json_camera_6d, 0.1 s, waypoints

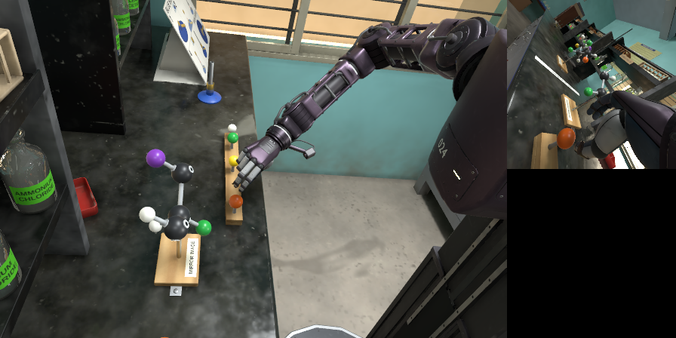R -19 32 884, -56 74 36, -37 16 -92, 46, tips 13 10 104, 20 68 105, 5 69 105, -8 34 55, -18 33 50. Base. Camera 727, 13 -74 -66
{"arm": {"position": [-0.019, 0.032, 0.884], "rotation": [0.737, 0.649, -0.186, -0.371, 0.159, -0.915], "gripper": 0.046, "thumb": [0.013, 0.010, 0.104], "index": [0.020, 0.068, 0.105], "middle": [0.005, 0.069, 0.105], "ring": [-0.008, 0.034, 0.055], "little": [-0.018, 0.033, 0.050]}, "base": [0.000, 0.000, 0.000]}

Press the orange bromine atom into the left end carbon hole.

{"arm": {"position": [-0.026, 0.044, 0.891], "rotation": [0.739, 0.646, -0.189, -0.377, 0.165, -0.911], "gripper": 0.039, "thumb": [0.013, 0.015, 0.104], "index": [0.020, 0.065, 0.105], "middle": [0.005, 0.065, 0.105], "ring": [-0.008, 0.034, 0.055], "little": [-0.017, 0.033, 0.049]}, "base": [0.000, 0.000, 0.000]}
